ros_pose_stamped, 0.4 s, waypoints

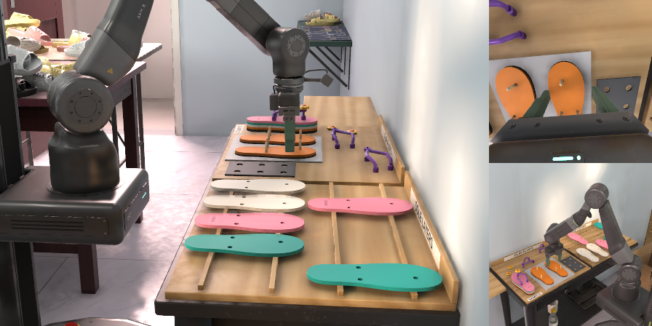R 496 173 49, 3 -1 -100, 0 -100 1, 82. Base. Camera 531 -1320 459, -9 95 -30, 100 9 -1
pose: {position: {x: 0.4959, y: 0.1726, z: 0.0487}, orientation: {x: 1.000, y: 0.000, z: 0.016, w: 0.006}}
gripper: {position: 0.0819}
base: {forward: 0.0000, left: 0.0000, turn_left: 0.000}

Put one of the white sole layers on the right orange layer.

pose: {position: {x: 0.4821, y: 0.0235, z: 0.0561}, orientation: {x: 1.000, y: -0.003, z: 0.005, w: 0.004}}
base: {forward: 0.0000, left: -0.0001, turn_left: 0.000}
